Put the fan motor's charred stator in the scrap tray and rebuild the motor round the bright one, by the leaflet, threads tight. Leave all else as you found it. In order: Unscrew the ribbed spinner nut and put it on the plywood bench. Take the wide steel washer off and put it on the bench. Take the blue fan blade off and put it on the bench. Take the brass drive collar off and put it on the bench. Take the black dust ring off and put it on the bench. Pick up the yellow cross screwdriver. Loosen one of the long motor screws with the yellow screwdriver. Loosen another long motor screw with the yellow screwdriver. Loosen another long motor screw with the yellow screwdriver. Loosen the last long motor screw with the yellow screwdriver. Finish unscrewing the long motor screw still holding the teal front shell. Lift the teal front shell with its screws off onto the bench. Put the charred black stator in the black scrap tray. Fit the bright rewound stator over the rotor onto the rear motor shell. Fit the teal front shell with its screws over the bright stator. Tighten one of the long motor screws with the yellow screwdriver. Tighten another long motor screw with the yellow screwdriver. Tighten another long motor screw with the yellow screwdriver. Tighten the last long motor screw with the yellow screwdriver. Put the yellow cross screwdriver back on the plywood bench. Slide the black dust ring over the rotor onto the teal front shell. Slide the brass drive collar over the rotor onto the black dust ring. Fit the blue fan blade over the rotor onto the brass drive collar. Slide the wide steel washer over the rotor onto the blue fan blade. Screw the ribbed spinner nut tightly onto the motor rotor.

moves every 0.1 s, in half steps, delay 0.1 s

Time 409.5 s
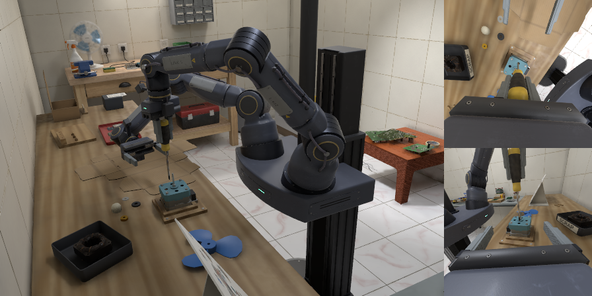C522 R433626542563507423422500437110e450577623 L450602521500600500555500584029e515530478

L518496506500390500500e517484516
L516498506501390502500e517484516
L516498504501390502500e517484518
L518496506500390500500
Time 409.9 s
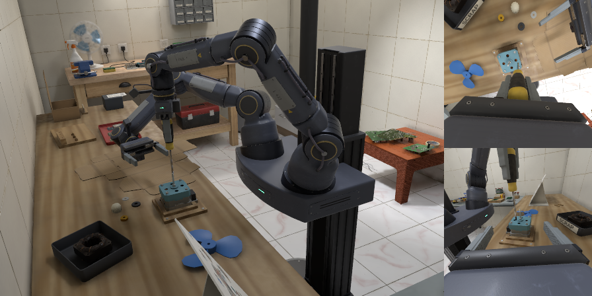C522 R433626542563507423422500437110e450577623 L453602522500600500475500597029e519526482

L516496504500390500500
L516496504500388500500
L514498505500390500500
L511498503500390500500
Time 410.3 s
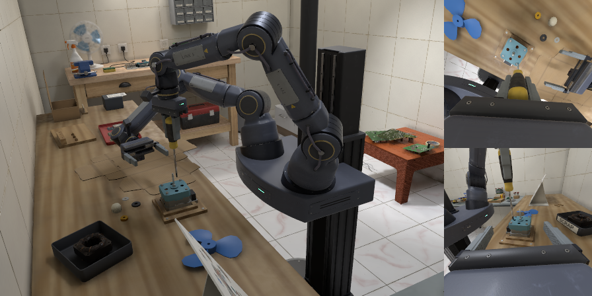C522 R433626542563507423422500437110e450577623 L456601523500600500418500557029e522523486

L509498502501388502500
L507500502501390502500
L506502500500392500500
L504502499500400500500
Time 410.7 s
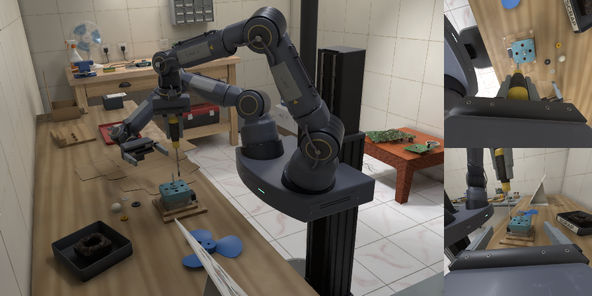C522 R433626542563507423422500437110e450577623 L457602524500600500405500468029e526521493

L502500499500410500500
L502500499500436500500
L502500499500462500500
L504498499501482502500
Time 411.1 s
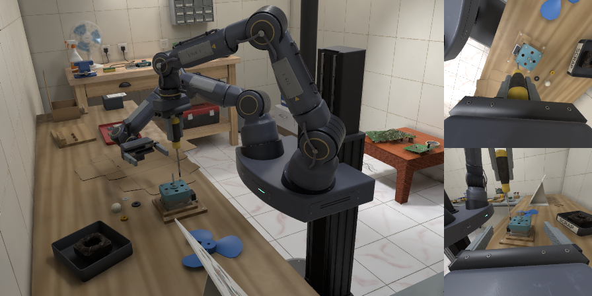C522 R433626542563507423422500437110e450577623 L457602524500600500437500422029e527520497

L503498497501494502500e498500494
Le494502493
hold
L502498501500500500500
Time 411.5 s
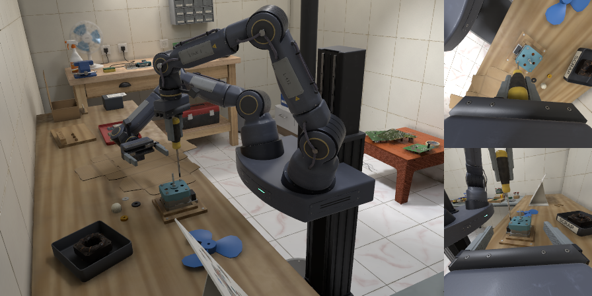C522 R433626542563507423422500437110e450577623 L457602524500600500441500419029e527520496

hold
L504498499
hold
hold
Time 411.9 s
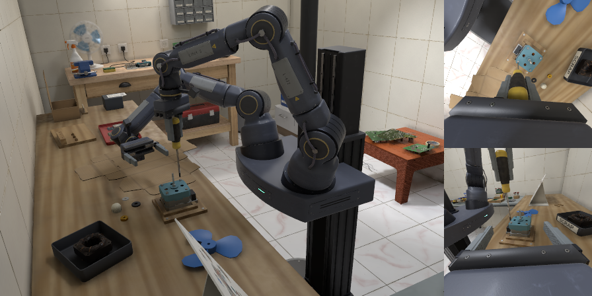C522 R433626542563507423422500437110e450577623 L457602524500600500441500419029e527520496

hold
L503504497
L503510497
L503512497
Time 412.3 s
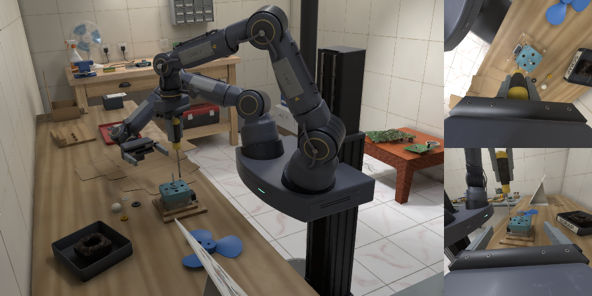C522 R433626542563507423422500437110e450577623 L457603524500600500441500419029e527520496

L504510499500508500500
L504506499500550500500
L504504499500594500500
L504504499500616500500
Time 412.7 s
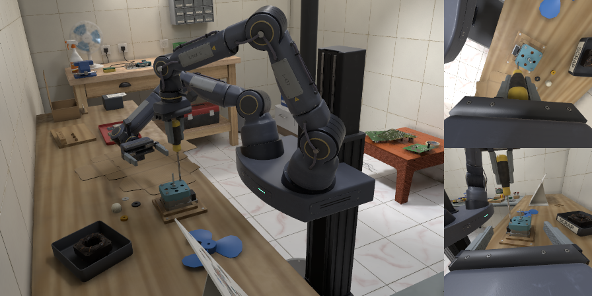C522 R433626542563507423422500437110e450577623 L457604524500600500418500443029e526521494

L504504499500622500500
L504502499500620500500
L504502499500622500500
L503502497500622500500
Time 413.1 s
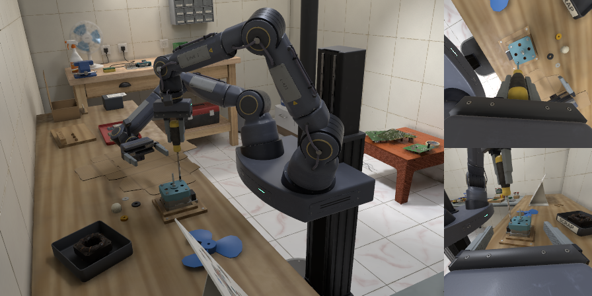C522 R433626542563507423422500437110e450577623 L458605524500600500402500520029e524522490

L503502497500620500500e483514465
L503502497500622500500
L503502497500624500500
L503502497500622500500
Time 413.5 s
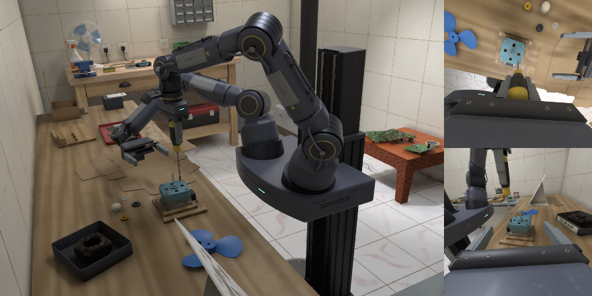C522 R433626542563507423422500437110e450577623 L458605524500600500464500593029e521525481

L503502497500622500500
L503502497500624500500
L503502497500620500500
L501502498500620500500e478524471
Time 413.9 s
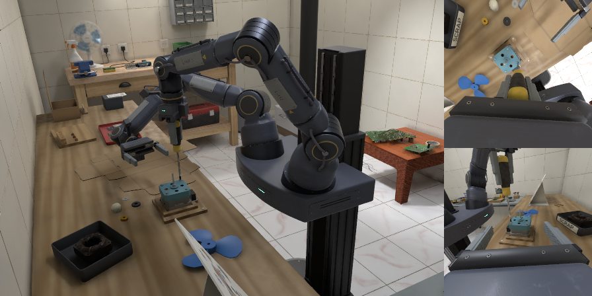C522 R433626542563507423422500437110e450577623 L458605523500600500549500587029e518528476

L501502498500624500500
L501502498500622500500
L502502499500622500500
L502502499500624500500
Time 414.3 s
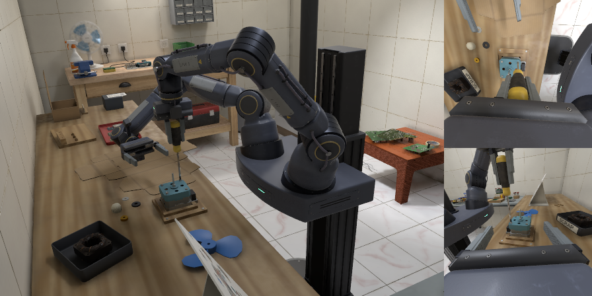C522 R433626542563507423422500437110e450577623 L458605523500600500599500515029e514532471

L502502499500622500500
L502502499500620500500e477532475
L502502499500622500500
L501502498502622499500
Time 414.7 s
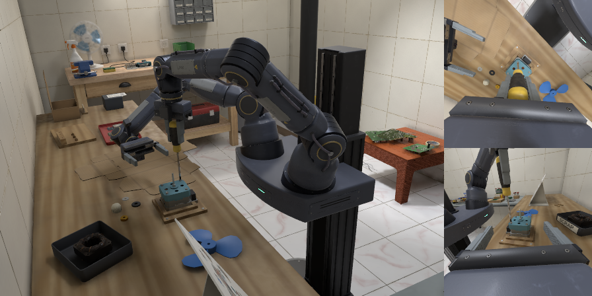C522 R433626542563507423422500437110e450577623 L457605524500600499581500441029e511537467

L502502499502622499500
L502502499500620500500
L502502501500620500500e477536483
L504502499500624500500
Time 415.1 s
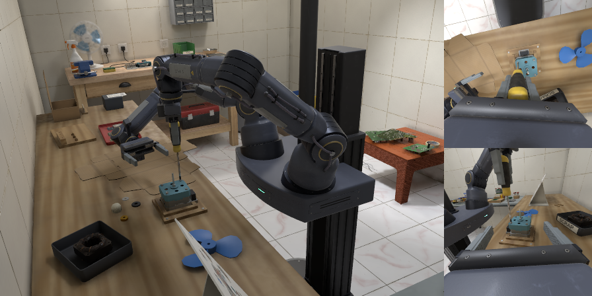C522 R433626542563507423422500437110e450577623 L457605524500600499492499400029e506544463

L504502499502614499500
L504502499500570500500
L504502499500526500500
hold
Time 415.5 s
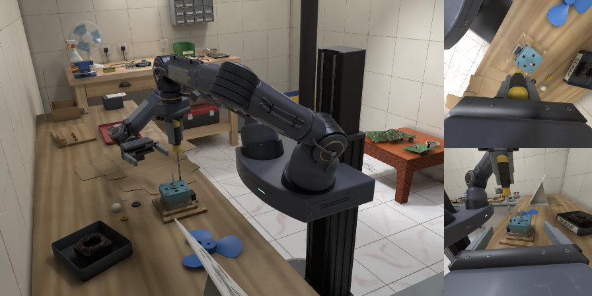C522 R433626542563507423422500437110e450577623 L457605524499600500442500418029e504548461

hold
L502492499
L502482499499492498500
L504482499500450500500
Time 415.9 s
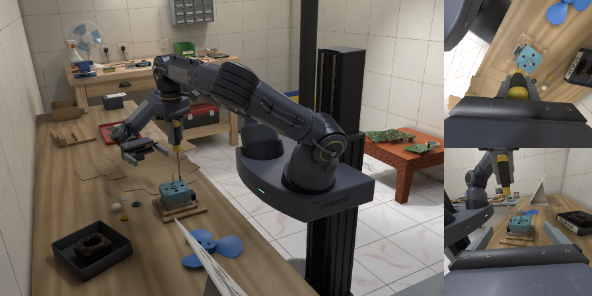C522 R433626542563507423422500437110e450577623 L457603524500600500443500418029e504547461

L503492497500404500500e513478509
L503498497500384500500e513476511
L501498498500380500500
L503498497500380500500
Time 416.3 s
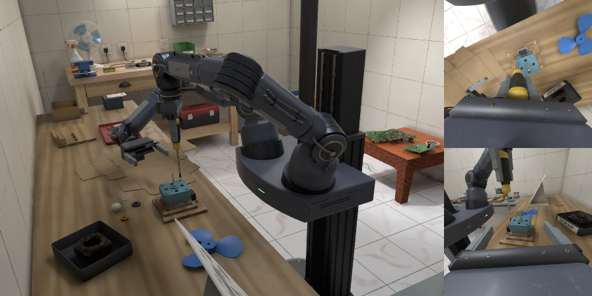C522 R433626542563507423422500437110e450577623 L457603524500600500518500402029e508542464

L503498497500380500500
L504498499500378500500e517476516
L504498499500380500500
L504498499500378500500
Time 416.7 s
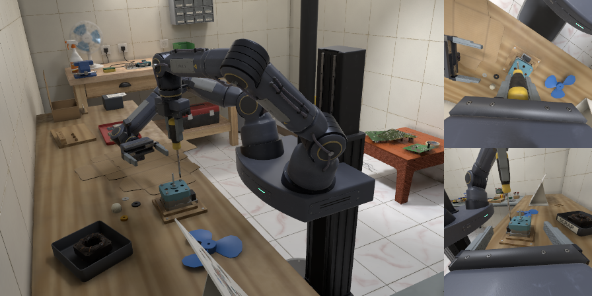C522 R433626542563507423422500437110e450577623 L457603523500600500588500452029e512536467

L506498498500378500500
L506500498500380500500
L504498499500382500500e513484519
L504498499500378500500
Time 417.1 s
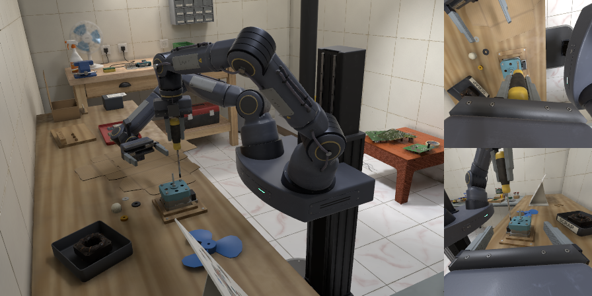C522 R433626542563507423422500437110e450577623 L458603523500600500592500538029e516531472

L504498499500376500500
L504498501500380500500
L502498501500382500500
L502498501500380500500
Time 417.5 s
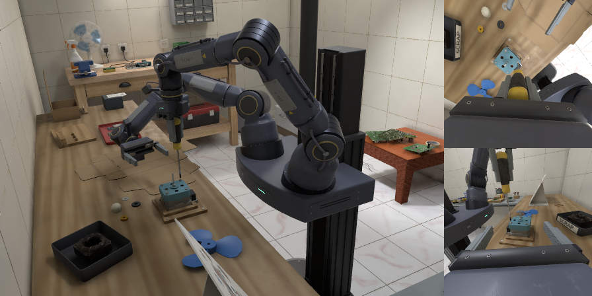C522 R433626542563507423422500437110e450577623 L458603524500600500527500596029e519527478

L502500499500378500500
L502500499500378500500e508490523
L502498499500378500500
L502498499500378500500
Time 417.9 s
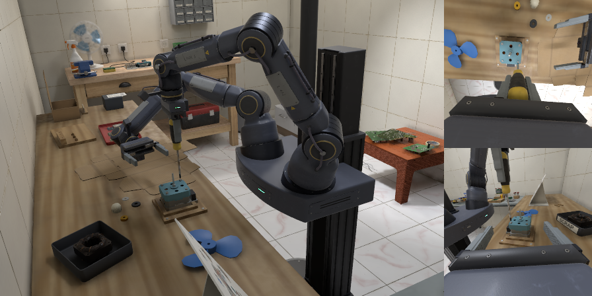C522 R433626542563507423422500437110e450577623 L458603524500600500442500581029e522524483

L502498501501378502500
L500498500501380502500
L502498499500378500500
L502500499500380500500
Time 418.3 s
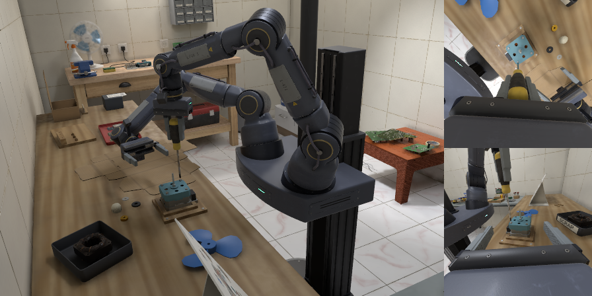C522 R433626542563507423422500437110e450577623 L458603524500600500400500504029e525522490

L501500498500382500500e504496524
L501500498500380500500
L499500498500386500500
L502506499500426500500
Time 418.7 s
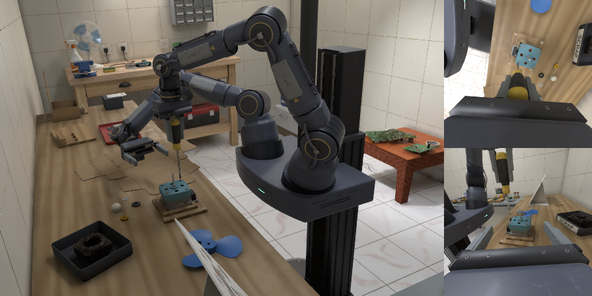C522 R433626542563507423422500437110e450577623 L457603524500600500433500426029e526520495

L504512499501482502500
L504510499501546502500
L504502501500596500500
L504502499500616500500
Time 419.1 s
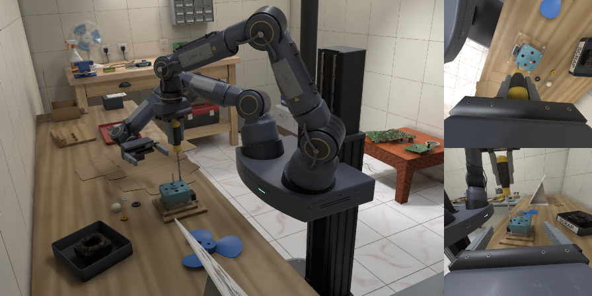C522 R433626542563507423422500437110e450577623 L457605524500600500418499443029e526521494

L504502499500624500500
L504502499500624500500
L504502499500622500500e481514466
L503502497500622500500
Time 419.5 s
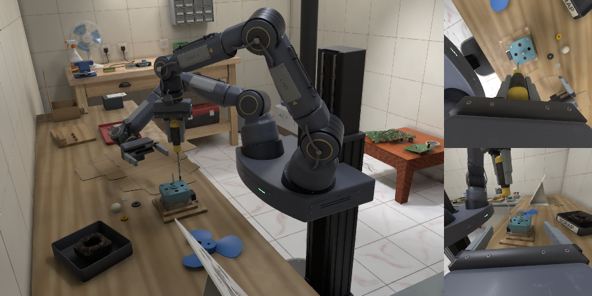C522 R433626542563507423422500437110e450577623 L458605524500600499404500529029e523522488

L503502497500624500500
L503502497500626500500
L503502497500622500500
L503502497500622500500
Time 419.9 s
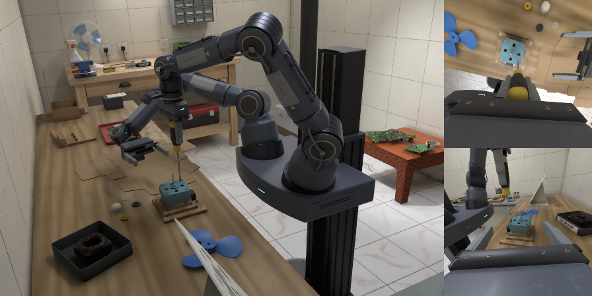C522 R433626542563507423422500437110e450577623 L458605524500600500463500593029e521525482

L503502497500624500500
L501502498500622500500e479522468
L501502498500622500500
L501502496502624499500
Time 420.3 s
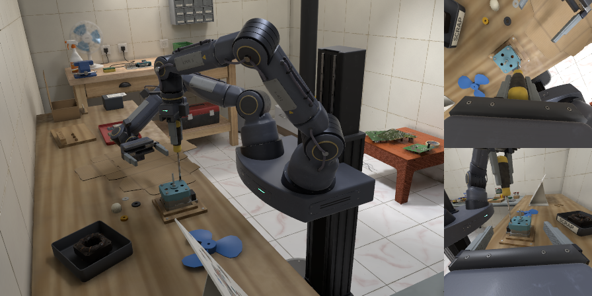C522 R433626542563507423422500437110e450577623 L458605524500600499550501587029e517529476

L501502498502622499500
L501502498500624500500
L501502498500624500500
L501502498500624500500
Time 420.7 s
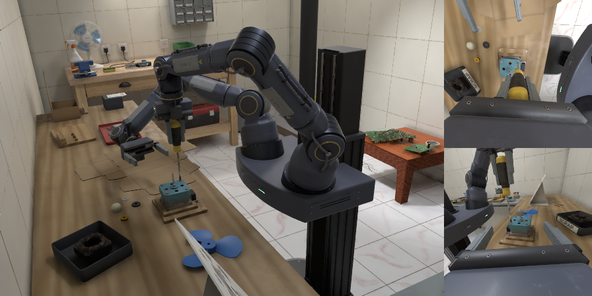C522 R433626542563507423422500437110e450577623 L458605523500600500599500515029e514533471

L501502498500622500500e475532474
L500502500500622500500
L499502498502624499500
L502502499502624499500
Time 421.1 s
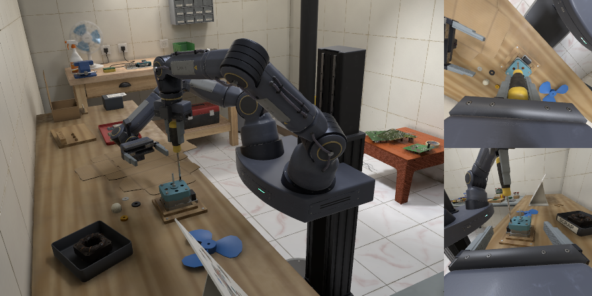C522 R433626542563507423422500437110e450577623 L457605523500600500573500432029e510538466

L502502499500622500500
L502502501500622500500e477536481
L502502499502622499500
L502502499502622499500
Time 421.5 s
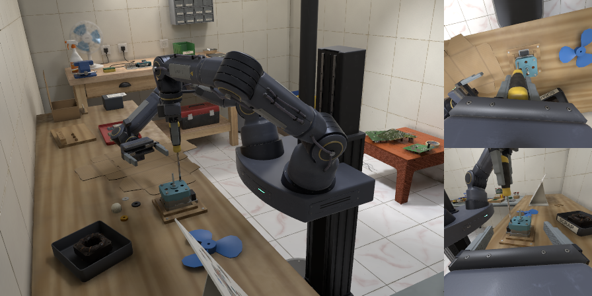C522 R433626542563507423422500437110e450577623 L457605524500600499493499400029e506545462

L504502499500614500500
L504502499500572500500
L501502498502528499500
hold
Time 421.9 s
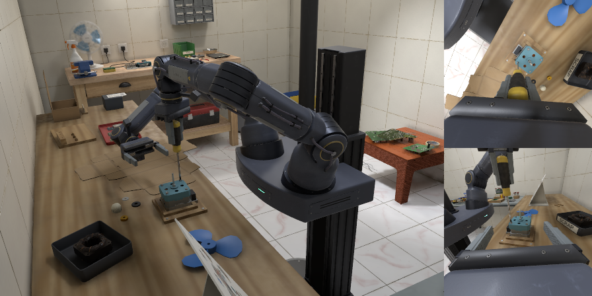C522 R433626542563507423422500437110e450577623 L457605524500600500442500418029e504548461

L502502499500502500500
L504502499
L504500499
L503490497
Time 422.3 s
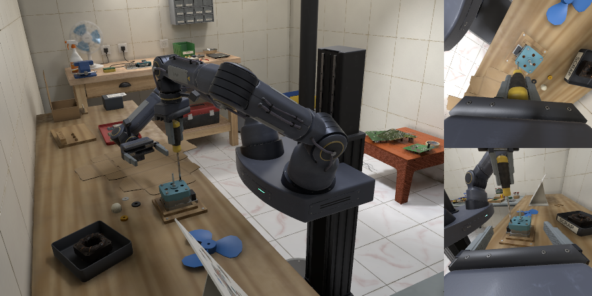C522 R433626542563507423422500437110e450577623 L457605524500600500442499419029e504548461

L503480497500494500500
L501482498500452500500e505490505
L502492499500406500500e510482508
L501498498500382500500e515474511
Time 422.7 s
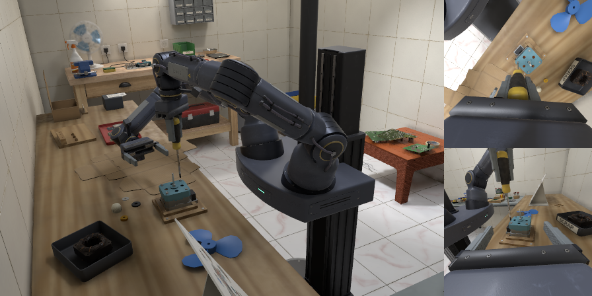C522 R433626542563507423422500437110e450577623 L457603524500600500473500404029e505546462

L503498497500378500500
L503498497501380502500
L503498497501380502500
L503498497500380500500e517478516
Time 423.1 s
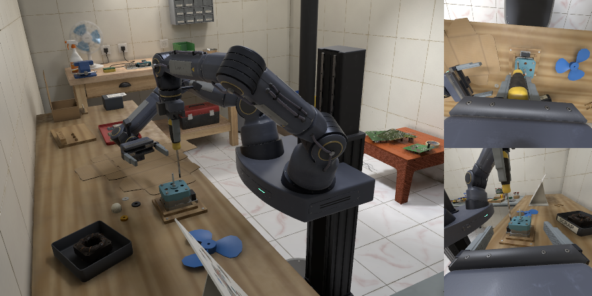C522 R433626542563507423422500437110e450577623 L457603523500600500559500420029e510538465

L503500497500380500500
L504500499500378500500
L506498498500382500500
L506498498500380500500
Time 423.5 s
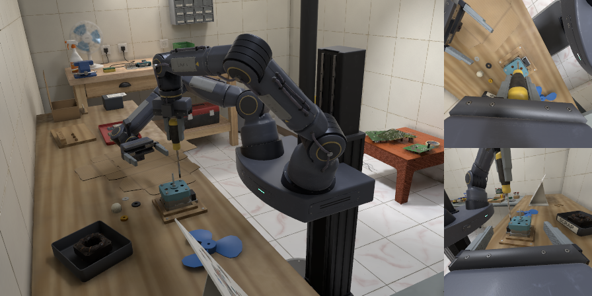C522 R433626542563507423422500437110e450577623 L457603523500600500600500496029e514533470

L504498499500380500500e513482517
L504498499500378500500
L504498499500382500500
L504498501500380500500
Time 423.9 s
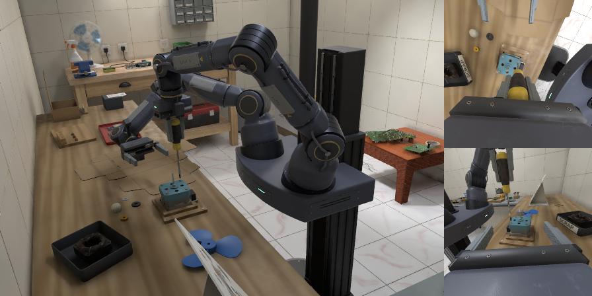C522 R433626542563507423422500437110e450577623 L458603523500600500565500576029e517529474

L504500501500380500500
L502498501500380500500
L504498501500378500500
L502498501501380502500e510490522
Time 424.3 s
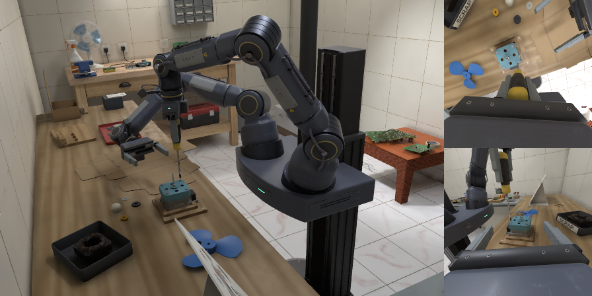C522 R433626542563507423422500437110e450577623 L458603524500600500492500600029e520526479

L502500501501382502500
L502500499500380500500
L502498499500380500500
L500498500500380500500
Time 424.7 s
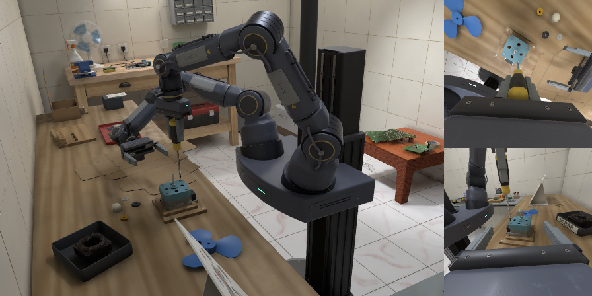C522 R433626542563507423422500437110e450577623 L458603524500600500412500547029e523523486

L500498500501380502500
L500498500501380502500
L501498498500380500500
L501500498500380500500e505496526
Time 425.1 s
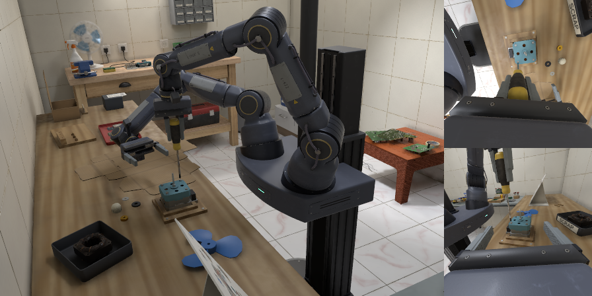C522 R433626542563507423422500437110e450577623 L457603524500600500404500470029e525521491

L501500498500390500500
L501506498500430500500
L502512499500482500500
L504512499500546500500
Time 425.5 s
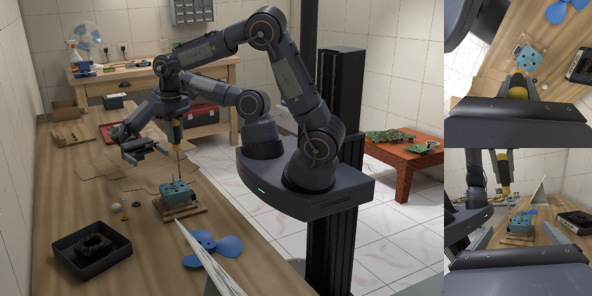C522 R433626542563507423422500437110e450577623 L457605524500600500439500421029e526521496

L504504501501594502500
L504502501500614500500
L504502499500622500500
L504502499502624499500
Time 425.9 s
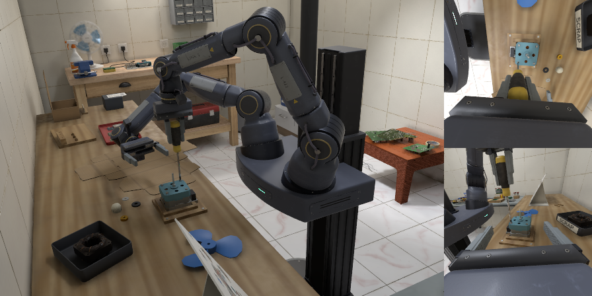C522 R433626542563507423422500437110e450577623 L457605524500600499404500474029e525521492

L506502498502624499500
L506502498500622500500e485514465
L506502498500622500500
L503502497502622499500
